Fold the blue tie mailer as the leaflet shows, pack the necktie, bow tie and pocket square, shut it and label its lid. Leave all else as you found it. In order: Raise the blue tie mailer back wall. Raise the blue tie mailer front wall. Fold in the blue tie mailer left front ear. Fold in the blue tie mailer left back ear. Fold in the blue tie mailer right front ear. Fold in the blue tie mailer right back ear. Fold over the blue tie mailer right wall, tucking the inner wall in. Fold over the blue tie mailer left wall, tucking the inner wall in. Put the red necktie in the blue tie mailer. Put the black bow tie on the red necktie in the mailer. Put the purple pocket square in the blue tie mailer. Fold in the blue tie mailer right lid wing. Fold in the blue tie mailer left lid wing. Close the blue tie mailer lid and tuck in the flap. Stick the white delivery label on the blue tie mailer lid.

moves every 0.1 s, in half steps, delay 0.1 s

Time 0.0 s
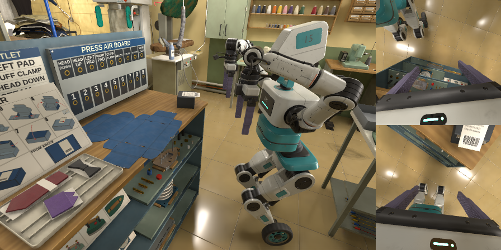C530 R557602528500600500503500600128e594548592 L554598424500600500497500400128e621553395

hold
R500496500 L500496500
R500488500e500488500 L500488500e500488500
R500478500e500476500 L500478500e500476500
R500468500e500466500 L500468500e500466500
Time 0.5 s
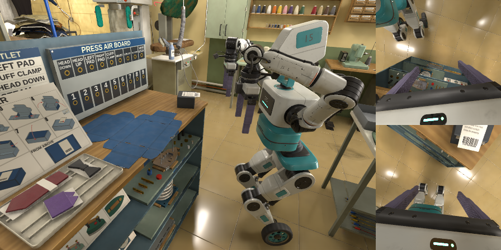C530 R557600528500600500503500600128e594547592 L554596424500600500497500400128e621552396

R500458500e500462500 L500458500e499460502
R500450500e501458498 L500450500e498456504
R500452500e501458498 L500452500e498458504
R501458498e500460500 L500458500e499460502
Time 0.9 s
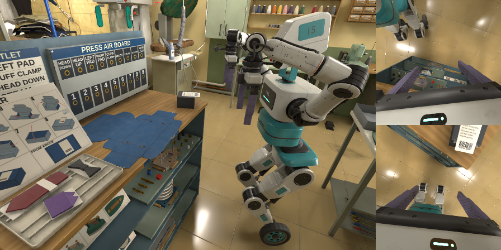C530 R557589528500600500503500600128e594536592 L554585424500600500497500400128e620541396

R500462500e500460500 L500462500e500460500
R500460500e500460500 L500460500e500460500
R500462500e500460500 L500462500e501462498
R500462500e500460500 L500462500e500462500
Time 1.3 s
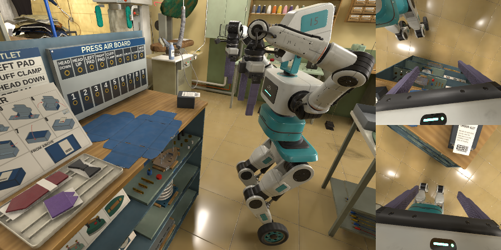C530 R557581528500600500503500600128e594529592 L554577424500600500497500400128e620534396

R500464500e499462502 L500464500e500462500
R500462500e499462502 L500462500e500460500
R500460500e500460500 L500460500e500460500
R500460500e500460500 L500460500e500460500
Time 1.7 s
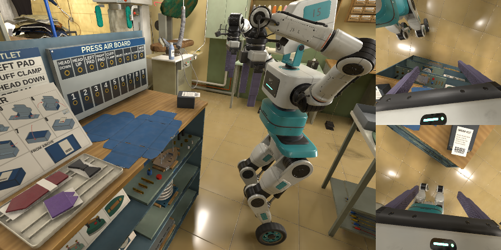C530 R557571528500600500503500600128e594518592 L554567424500600500497500400128e620523396

R500460500e500460500 L500460500e500460500
R500460500e500460500 L500460500e500460500
R500460500e500460500 L500460500e500460500
R500460500e500460500 L500460500e500460500
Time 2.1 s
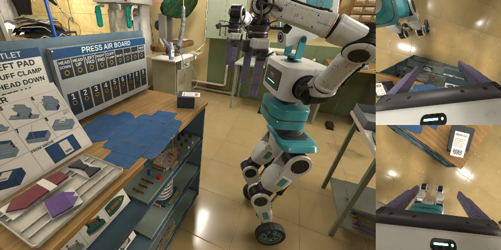C530 R557563528500600500503500600128e594511592 L554559424500600500497500400128e620516396

R500462500e500460500 L500462500e501462498
R500468500e499462502 L500468500e500464496
R500478500e498468504 L500480500e500470496
R500490500e499482502 L500490500e501484498
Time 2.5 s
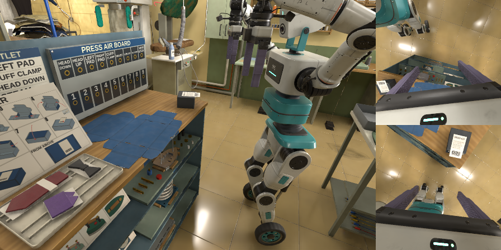C530 R557556528500600500503500600128e594503592 L554552424500600500497500400128e620507396

hold
hold
hold
hold
hold
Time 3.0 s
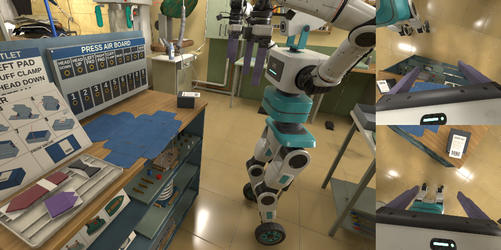C530 R557555528500600500503500600128e594500592 L554551424500600500497500400128e621505395

B499500505
B498500515
B496500528
L502500496 B494500541
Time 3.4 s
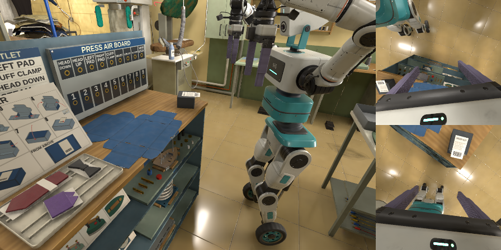C530 R557555525500600500500500600128e592500591 L558551421500600500500500400128e623505395

R501500498 B493500552
B492499561
R499500497 B491499567
L502500501 B490499571
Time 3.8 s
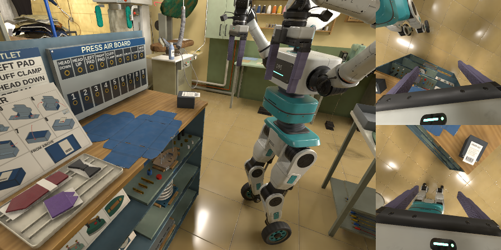C530 R559555509500600500483500599128e583500581 L577551406500600500517500402128e644506392

B490500572
B491500571
B491499568
B491499562
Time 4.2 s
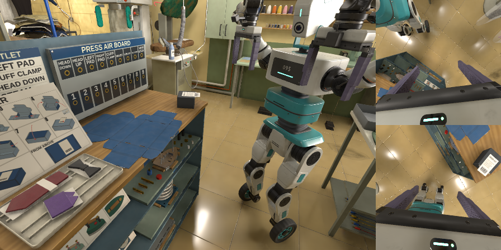C530 R566555489500600500461500592128e573500565 L606551393500600500539500408128e675506394

B493500553
B495500542
B496500530
B497500517
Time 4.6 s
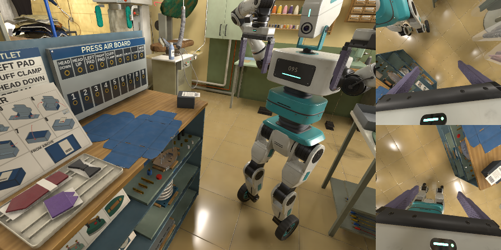C530 R573555476500600500447500585128e568500550 L629551388500600500553500415128e700506402

R500500504 L496498503 B501500507
B509500506
B520500513
B532500522
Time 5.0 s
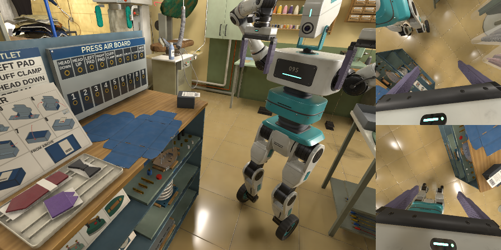C530 R571555473500600500445500583128e563500546 L629551386500600500556500417128e699505401

L498502495 B542501529
R497500496 B551502535
B557502540
L499502497 B561502543
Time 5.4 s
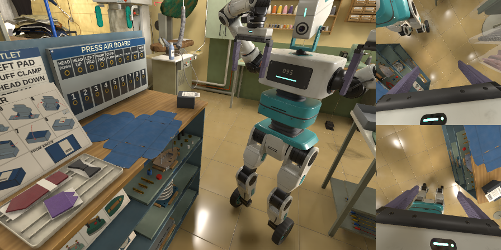C530 R558555450500600500436500577128e542500523 L625551371500600500564500423128e693505393

B563503544
B563503543
R501500498 B560502542
L502500501 B555502539
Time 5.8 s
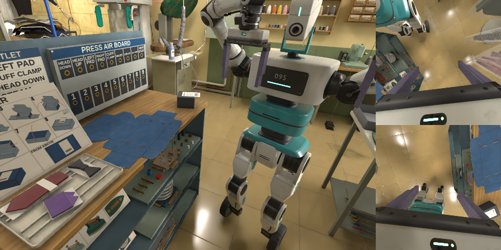C530 R546555424500600500427500569128e524500498 L622551352500600500573500431128e688506385

B549502534
B541501528
B531501522
B519500514
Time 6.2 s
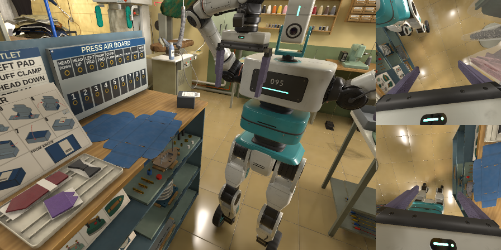C530 R538555400500600500421500561128e509500470 L621551337500600500579500439128e683506375

R502498505 L501498503 B508500505
B502500497
B502500488
B504500479
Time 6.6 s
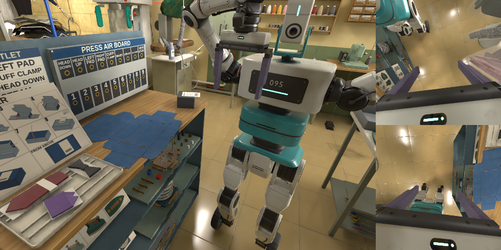C530 R537555398500600500420500560128e505500464 L620551335500600500580500440128e682505373

L496502498 B508500471
B510500463
B512499455
L497500501 B513499448
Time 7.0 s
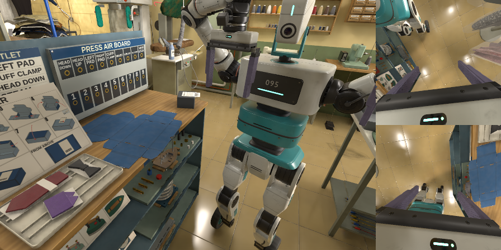C530 R529555402500600500427500568128e504500470 L605551331500600500573500432128e672505364

R497500501 B515499442
B516499436
B518499431
R499500502 L498498499 B519499428
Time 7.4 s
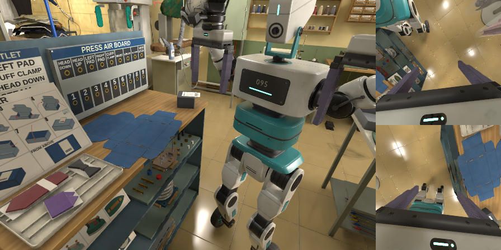C530 R514555412500600500441500581128e503500484 L576551329500600500559500419128e649505349

B519499425
B519499422
B519498420
B520498420
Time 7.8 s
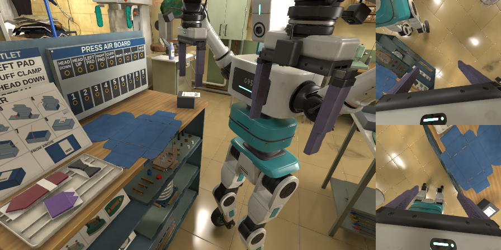C530 R498555432500600500465500594128e507500505 L534551334500600500536500407128e606505334

B520499422
B519499424
B518499426
R502500501 B518499430
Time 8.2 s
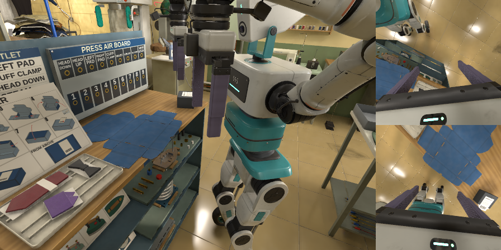C530 R489555449500600500485500599128e512500518 L504551346500600500515500401128e578505331

B517499434
B515499440
B513499446
L503500499 B512499453
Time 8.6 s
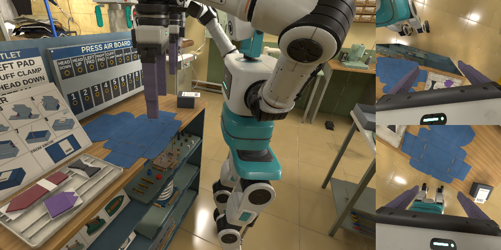C530 R483555469500600500507500600128e522501532 L476551365500600500493500400128e541505335

L503500499 B510500460
B508500468
B506500477
R501500498 B504500486
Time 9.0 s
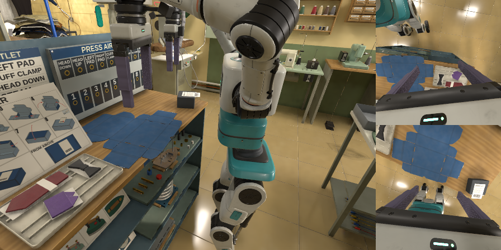C530 R483555479500600500517500599128e528501538 L465551376500600500483500401128e526505339

L501500498 B501500494
L502500496
hold
hold
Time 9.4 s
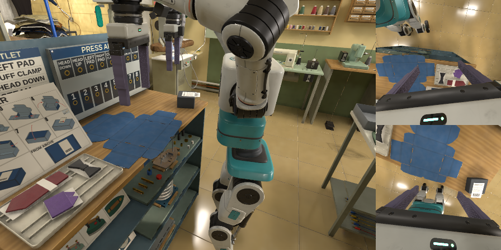C530 R483555480500600500518500598128e528500538 L464551377500600500482500402128e525505339

hold
hold
L495502496499500502500
L484508486496502509500
